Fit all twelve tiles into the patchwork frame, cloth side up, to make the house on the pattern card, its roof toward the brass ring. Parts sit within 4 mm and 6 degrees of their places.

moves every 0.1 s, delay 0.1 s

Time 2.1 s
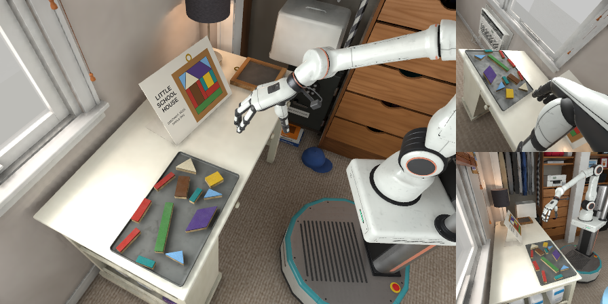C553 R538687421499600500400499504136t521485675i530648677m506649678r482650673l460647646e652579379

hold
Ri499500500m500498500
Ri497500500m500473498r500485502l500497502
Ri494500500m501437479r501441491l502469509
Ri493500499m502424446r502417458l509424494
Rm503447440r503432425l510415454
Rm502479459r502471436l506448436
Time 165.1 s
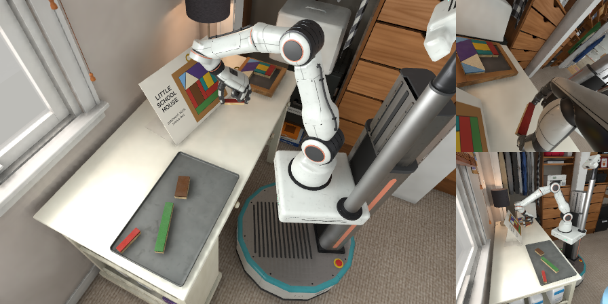C553 R518722498499600500600501501057t521513677i522619678m509564589r486561579l469560572e557613432

R529499541502510500500
R529500541502510500500
R529500541501509499500
R529500541501509499500
R530499541501510500500
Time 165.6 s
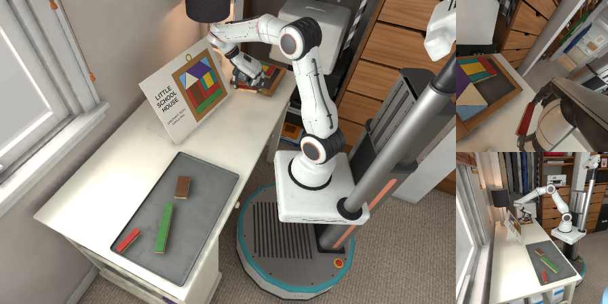C553 R535722521500600500598501483057t521513677i522619678m509564589r486561579l469560572e559617445

R530499541501510500500
R529500541501509500500
R529501541501509500500
R528502539501509499500
R525503534501508499500
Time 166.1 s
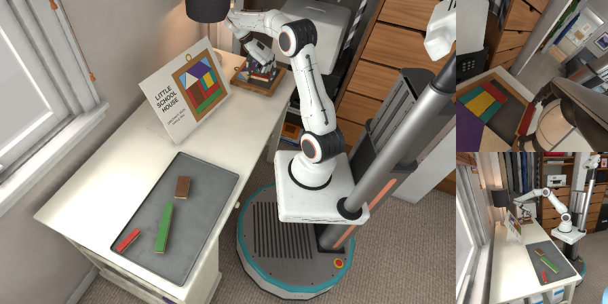C553 R551722544499600500593501464057t521513677i522619678m509564589r486561579l469560572e561627461

R519506526502506500500
R512508517502504500500
R507506509501502500500
hold
hold
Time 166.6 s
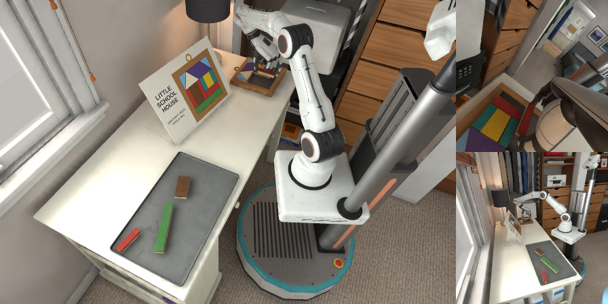C553 R559726555499600500590500456057t521513677i522619678m509564589r486561579l469560572e563636471

R499499499
hold
R500501498501500499500
R500503497502501498500
R499504497
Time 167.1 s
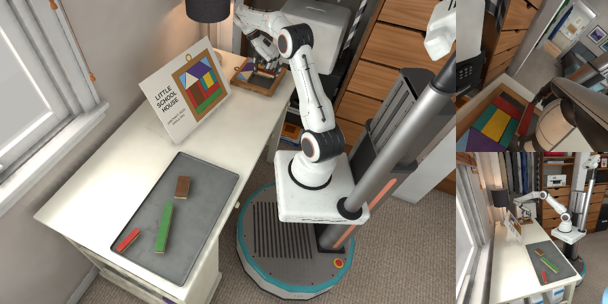C553 R559726554501600502590500456057t521513677i522619678m509564589r486561579l469560572e563636471

R499504498501500499500
R500506499t501510499i500489499
R500509499
R501509499
R501507499
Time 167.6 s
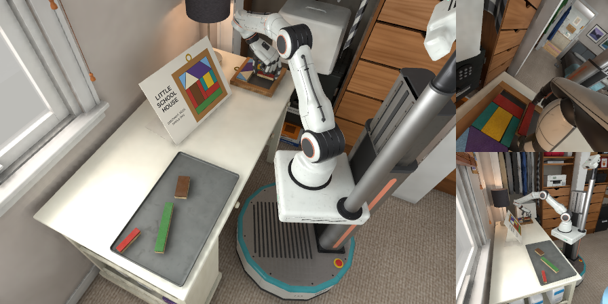C553 R559730554502600503590499456057t521513676i521619678m509564589r486561579l469560572e562636471

R501504500
R501502502
R501500502
hold
hold
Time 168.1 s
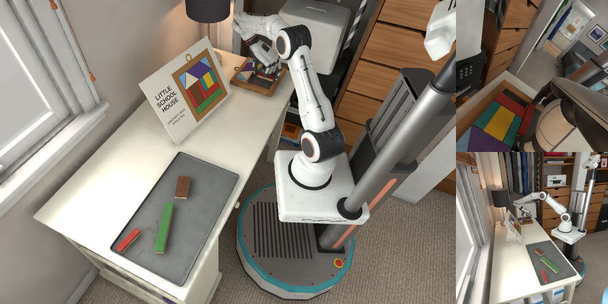C553 R559732555502600503590499456057t522513676i521619678m509564589r486561579l469560572e562638472

hold
hold
hold
R500499498
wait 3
Rt500506500i500495500
Rt499500500i500499500
Rt500499500i500501500
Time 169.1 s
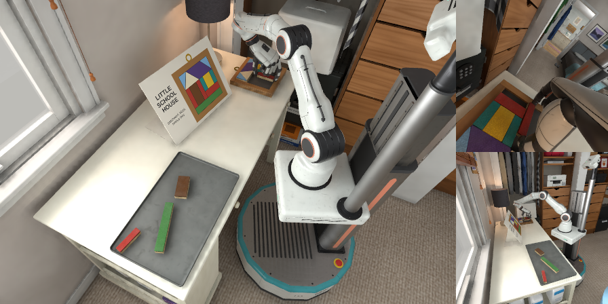C553 R559732555502600503590500456058t521513676i521619678m509564589r486561579l469560572e562637472

Rt500498500i500501500
Rt500498500i500502500
Rt500497500i500503500
Rt500496500i500505500m500498506r500497504l501497503
Rt500498500m500497510r500496505l500498504
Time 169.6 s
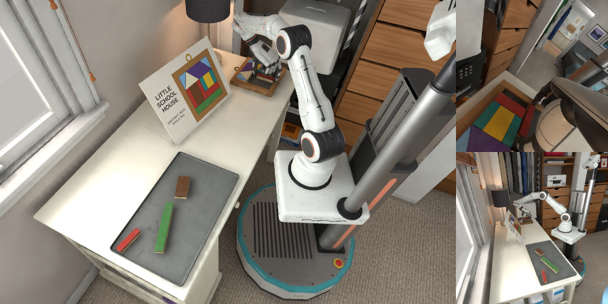C553 R559732555502600503590500456063t521509676i521622678m509564589r486561580l469559573e562637472

Ri501502500m500497511r500499507l501497508
Ri501500500m500500509r500499505l501500505
Rm500501506l501500503
Rr500500503l500500502
R501497499501500503500m500500502r500500503l500500502
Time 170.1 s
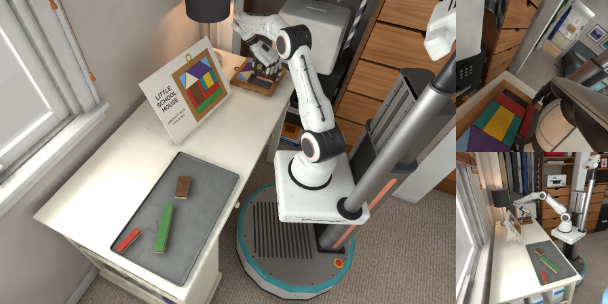C553 R559732555502600503590500456065t521507676i521625678m509562604r486557588l469557580e562637472

R502495499503500508500r500500503l500500502
R503493499505500511500r500500503l501500502
R504492500505500511500r500500503
R500494501503500509500l501499502
R494497504
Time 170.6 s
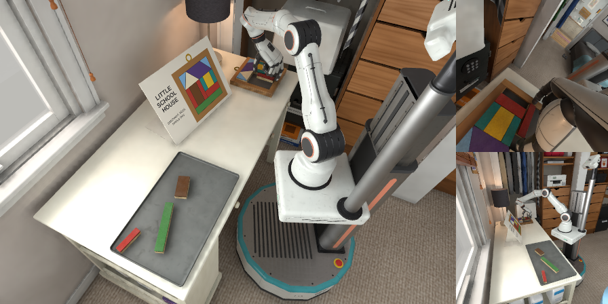C553 R559730555487599509589516456065t521507676i521625678m509562605r486557593l470556584e567630468

R489499506
R487502507
R490502505
R493501502
R496499501
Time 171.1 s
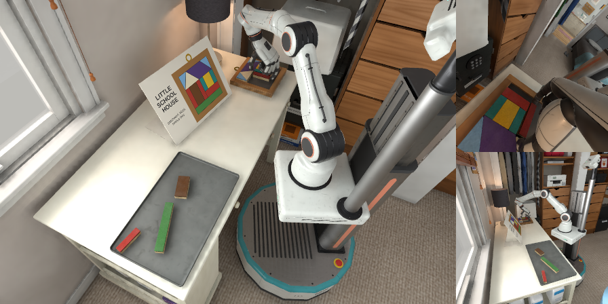C553 R554730559485598509588518456065t521507676i521625678m509562605r486557594l470555585e566633470

hold
hold
hold
R502493498
R503487497
R502483496500499500500
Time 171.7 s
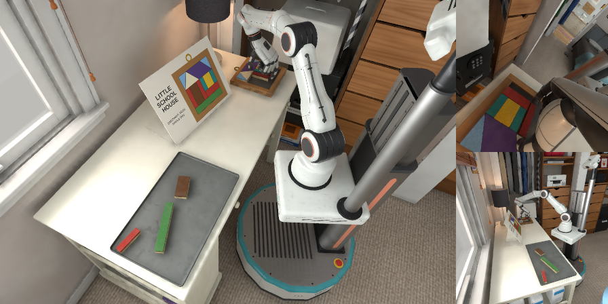C553 R553730559485598509588518456065t521507676i521625678m509562605r486557594l470555585e566633470

R499483494500498500500
R493489486500496499500
R488495477500493499500
R483498468500489499500
R481497462499487499500
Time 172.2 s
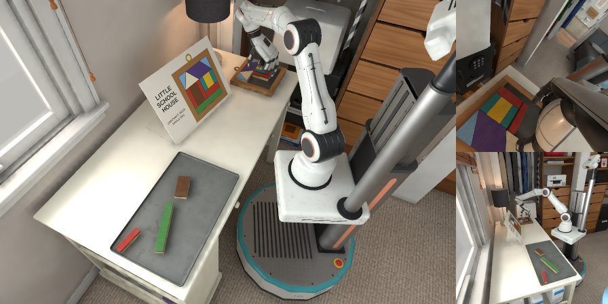C553 R551723553484598509591518463065t521507676i521625678m509562605r486557594l470555585e566627463

R477498457499486498500
R476499454499485498500
R476499453499485498500
R476498453499485498500
R476499454499485498500
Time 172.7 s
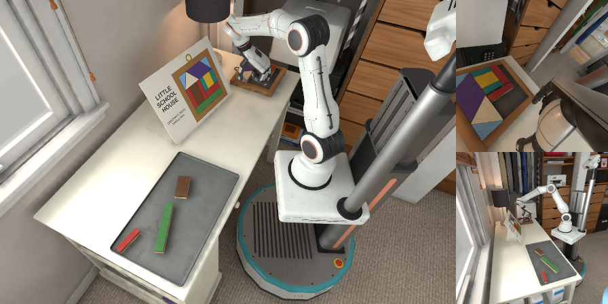C553 R538723530486599504598515489065t521507676i521625678m509562605r486557594l470555585e565616445

R476499455499485499500
R476499454499484499500
R477499454499484499500
R476499454499485499500
R476499455499485499500
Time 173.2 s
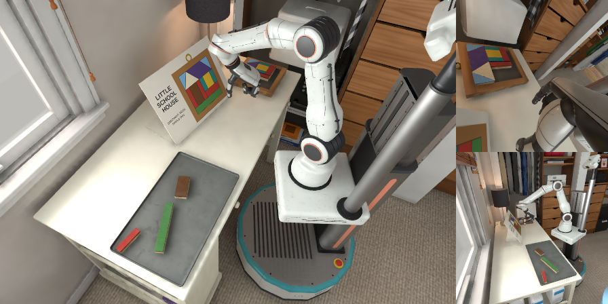C553 R525723504488599501598511519065t521507676i521625678m509562605r486557594l470555585e566609429

R476500454499485499500
R476500454499485499500
R476500455499485499500
R476500455500485499500
R476499454500484499500
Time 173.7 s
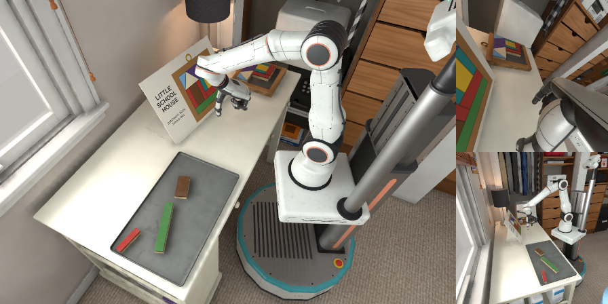C553 R511723479492600498588508546065t521507676i521625678m509562605r486557594l470555585e568607419

R476499454499484499500
R476500455499485500500
R476500455499485500500
R475500454499484500500
R475500454499484500500
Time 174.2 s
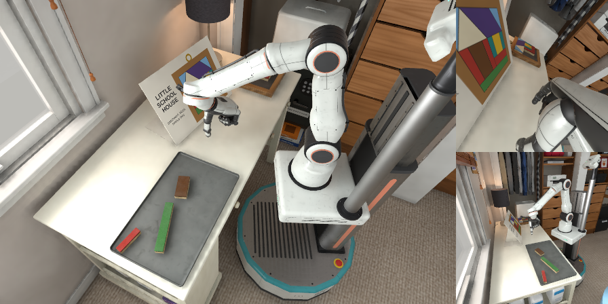C553 R498723454495600498571505570065t521507676i521625678m509562605r486557594l470555585e568606412

R476500455500485500500
R476500455500485500500
R475500454499484500500
R476500455499484500500
R476500455500485500500
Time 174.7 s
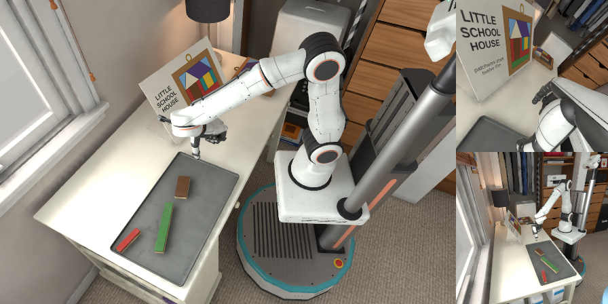C553 R485724429498600499547502588065t521507676i521625678m509562605r486557594l470555585e563607405

R475500455500485500500
R475501455500485500500
R477503457499485501500
R479507461499486501500
R483510468500489501500
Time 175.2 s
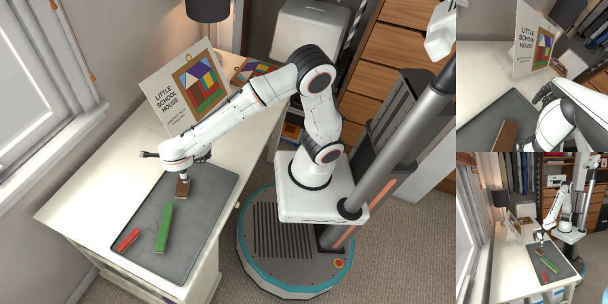C553 R471725403499600501520499598065t521507676i521625678m509562605r486557594l470555585e556611397

R488513479499492501500
R494513490499496501500
R497508497
hold
hold
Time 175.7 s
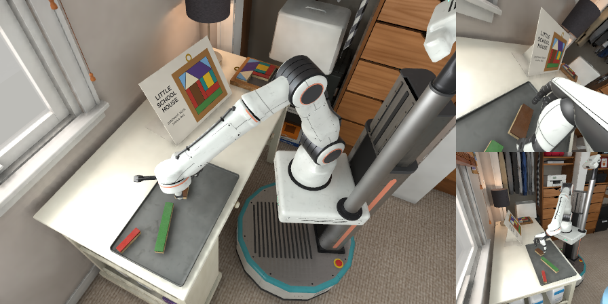C553 R465731393499600502507498600065t521507676i521625678m509562605r486557594l470555585e550614392

hold
hold
hold
R501499502
R501499503
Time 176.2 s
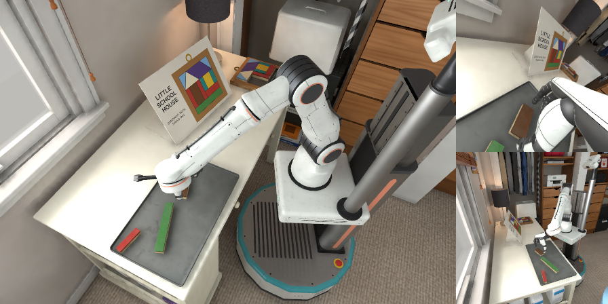C553 R465731393498600501507499600065t521507676i521625678m509562605r486557594l470555585e550614392

hold
hold
hold
R500502501499500500500
R499506501
R500510501
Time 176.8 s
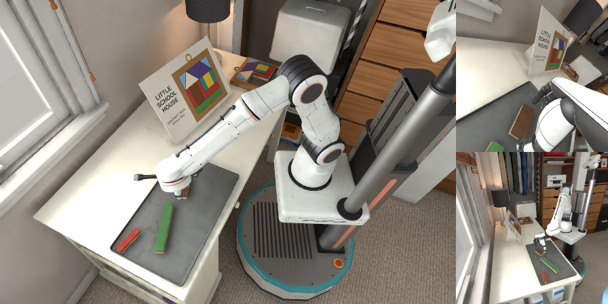C553 R465732394499600500507500600065t521507676i521625678m509562605r486557594l470555585e550614392

R501512501
R501511501
R501508500
R501504500
hold
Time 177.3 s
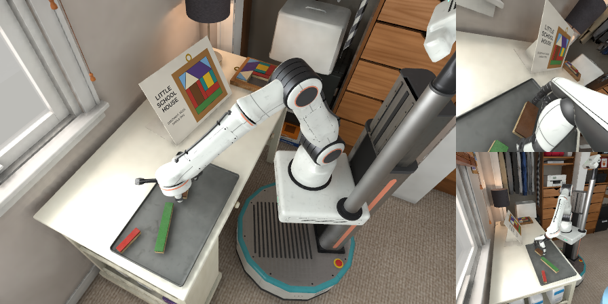C553 R465737393499600500507500600065t521507676i521625678m509562605r486557594l470555585e548616391

hold
Rt500505500i500496500
R501499501t500507500i500494500
Ri500494500
Rt500505500i500494500
Rt500503500i500497500
Rt500507500i500493500m500500497r500500497l500500497
Rt501511500i501490500m500499495r500500496l501500496
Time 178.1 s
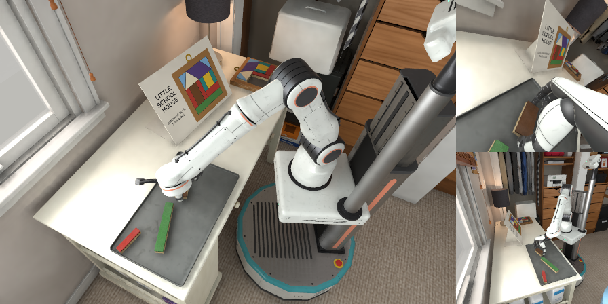C553 R465737393499600500507500600057t521512676i521620678m509562605r486557594l470555585e547616391

Rr500500496
Rt501512500i501489500m500500495r500500496l501501496
Rm500500495r499500496
Rm500500496r499500496l501501497
Rm500500496r500501496l500501497
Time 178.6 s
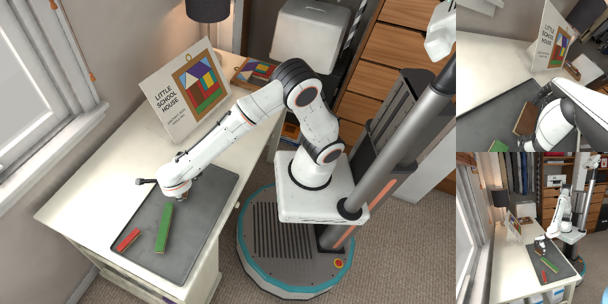C553 R465737393499600500507500600055t521514677i522620678m509561598r486557587l470556579e547616391

Rm500500496r500501496l500501497
R501498501m500500496r500501496l500501497
R501490501m500501497l500501497
R501481501m500502498r499502498
R502475503499499500500
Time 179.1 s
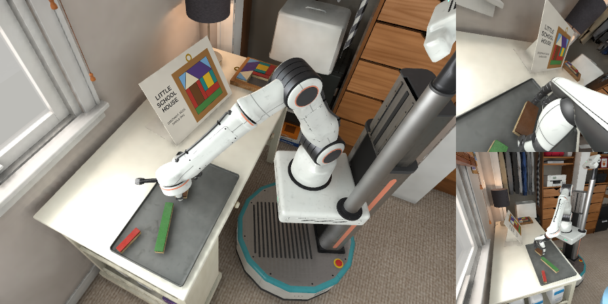C553 R465736394499600500507500600055t521514677i522620678m509561591r486558582l470558574e548615391

R505475507499498500500m500502498r500502498l500501499
R511477519499496500500
R518481532498493500500
R523487540497491500500
R525492543498491500500
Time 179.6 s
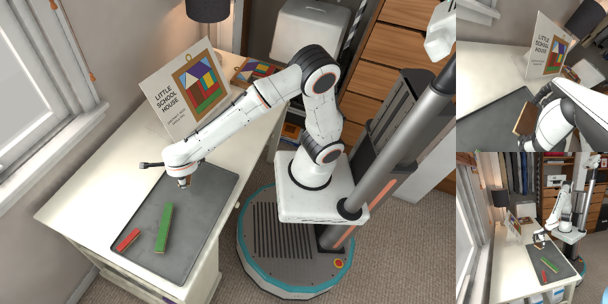C553 R469724401499600497501503600057t521514677i522620678m509564589r486560579l469559572e560609398

R526495544498491500500
R526497545498491499500
R525498545498491499500
R525498545499491500500
R526498545499491500500
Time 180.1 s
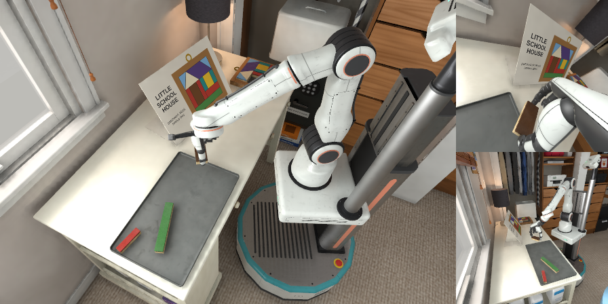C553 R483722425500600491482509598057t521514677i522620678m509564589r486560579l469559572e582604407

R526498544499491500500
R526498546500490500500
R526498546500490500500
R525498545500491499500
R525499544501492499500
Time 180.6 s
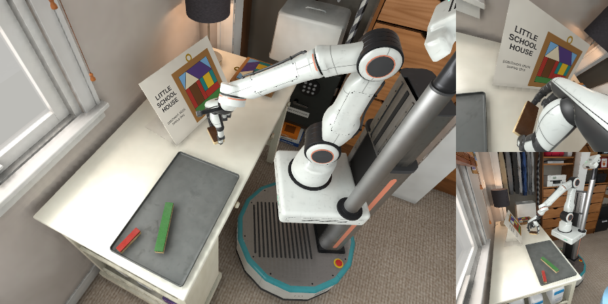C553 R498721449503599488464512592057t521514677i522620678m509564589r486560579l469559572e599604405

R525499544502491500500
R525499545502491500500
R525499545501491500500
R524499543501491500500
R523499542502491501500
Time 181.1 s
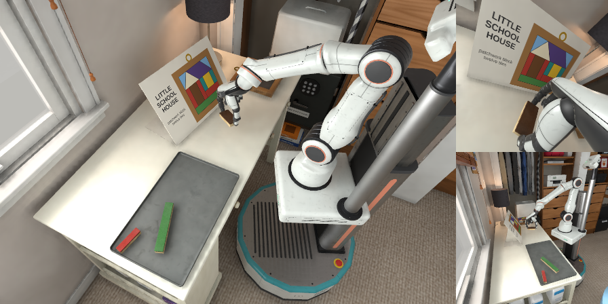C553 R511721473506599488448513584057t521514677i522620678m509564589r486560579l469559572e600605399

R522500540503492501500
R523500540503492501500
R523500538502492500500
R523500538502492500500
R523501540502492501500
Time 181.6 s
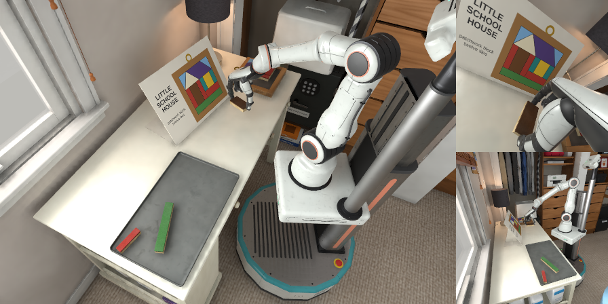C553 R524721495506599491434511575057t521514677i522620678m509564589r486560579l469559572e592604403

R524501542502491501500
R525501543503491501500
R526501543503491502500
R526501543503491502500
R526501543503490502500
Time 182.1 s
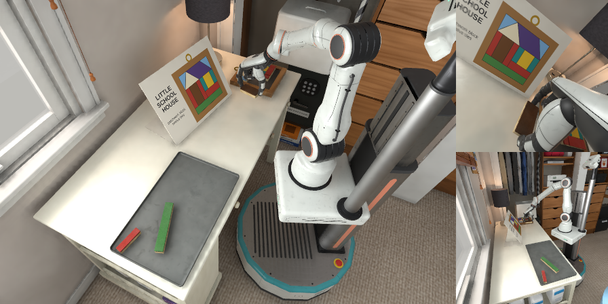C553 R537722518505600495422507563057t521514677i522620678m509564589r486560579l469559572e586604419

R526502544502490502500
R524503541502491502500
R522505537502492502500
R519507530502494502500
R513509521502496501500
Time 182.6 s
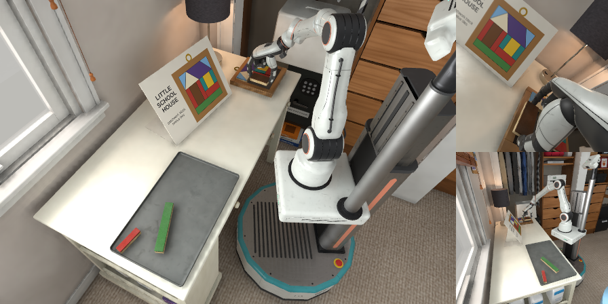C553 R551723541501600498412502547057t521514677i522620678m509564589r486560579l469559572e587610441

R508508512501498501500
R503504504
R500500500501500500500
R499499499
hold
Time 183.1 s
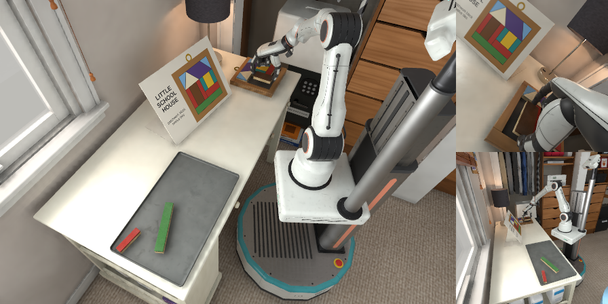C553 R555727548499600499410500544057t521514677i522620678m509564589r486560579l469559572e588613449

hold
hold
R499499498
R499499497
hold
hold
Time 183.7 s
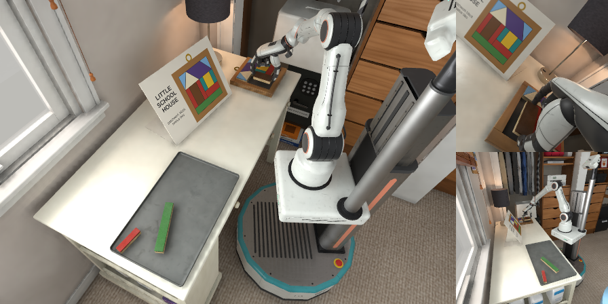C553 R555727548500600500410500544057t521514677i522620678m509564589r486560579l469559572e588613448

R501500498
R502500497
R501501498
R500503499
R500508499
R500510498
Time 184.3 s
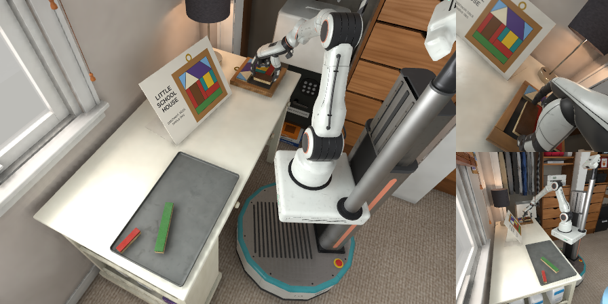C553 R555728547500600500410500544057t521514677i522620678m509564589r486560579l469559572e588613448

R500510499
R500506500
R501503503
R503501505
hold
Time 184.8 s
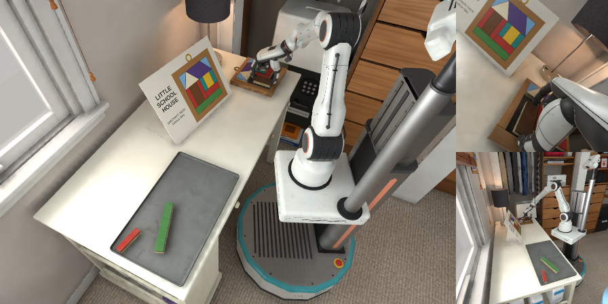C553 R555732548500600500410500544057t521514677i522620678m509564589r486560579l469559572e588615451

R501499501
R500499500501500499500
hold
hold
Rt499508500i500491500
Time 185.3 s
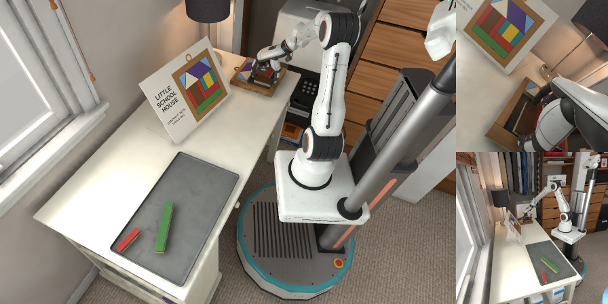C553 R556733549500600500410500544057t522514677i522620678m509564589r486560579l469559572e588615452

Rt500503500i500497500
Rt500499500i500501500
Rt500499500i500501500
Rt500498500i500502500
Rt500498500i500502500
Rt500496500i500504500
Ri500503500m500499504r500499502l500499502
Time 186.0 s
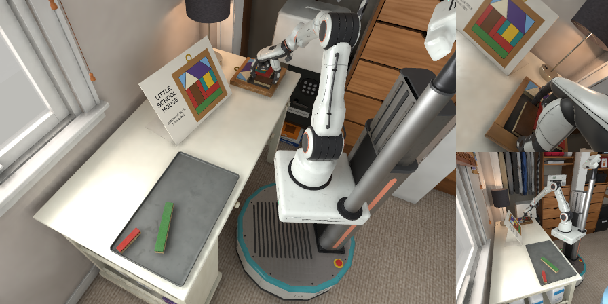C553 R556733549500600500410500544061t522511677i521623678m509564589r486560579l469559572e589615452

Rm500499508r500496505l501496504
Rm500499508r500498508l500499506
Rm500500509l501499504
Rm500499508r500500503l500501505
R500499499500500501500m500499506r500500503
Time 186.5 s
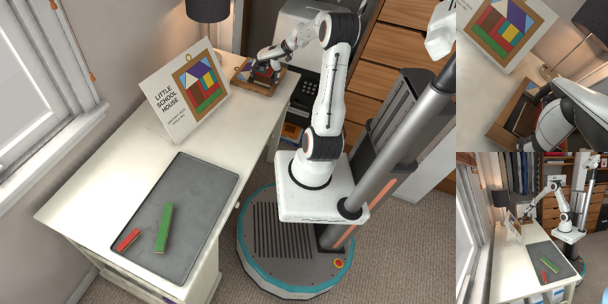C553 R556733549500600500410500544065t522508677i521625678m509563600r486558587l469557578e588615452

R501497498502500505500m500499503r500500503l500500502
R502494498504500509500r500500503l500500502
R503493497505500510500m500500501r500500503
R501495498505500510500r500500503l501500502
R495497501503500506500l501499501
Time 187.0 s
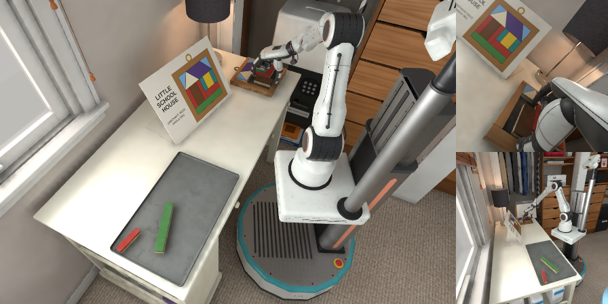C553 R556730549488599506411486543064t522508677i521625678m509562605r486557592l469557582e591614450

R490499505501500502500l501499501
R486502506
R487504505l500499501
R490504503
R494500502
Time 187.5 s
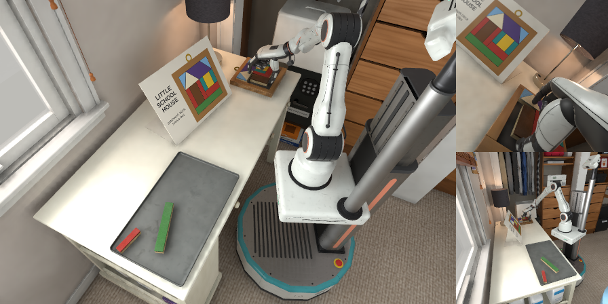C553 R551731552485599508411483543065t522507677i521625678m509562605r486557593l469556584e590616453

hold
Rl501500500
hold
hold
R501494498
R503488497
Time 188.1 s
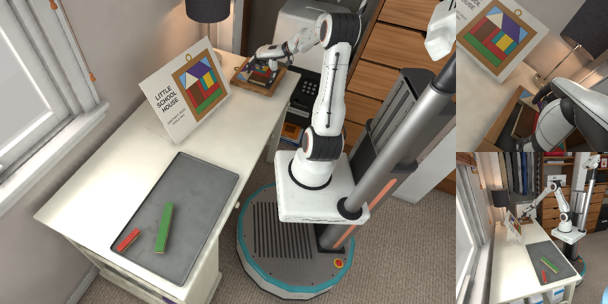C553 R550731552484598508411482543065t522507677i521625678m509562605r486557593l470556584e590616453

R502483497
R498482495500499500500
R492488487499497500500
R486494478499496499500
R482498470499494499500
